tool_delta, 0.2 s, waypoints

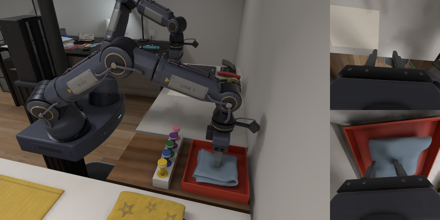R 169 497 534, -1 100 0, -26 0 -97, 51. L 52 386 1019, 0 100 0, -26 0 -97, 44. Base. Camera 529, 0 51 86, 100 1 0

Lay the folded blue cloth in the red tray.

R500500501500500500509 L500500500 B500500500
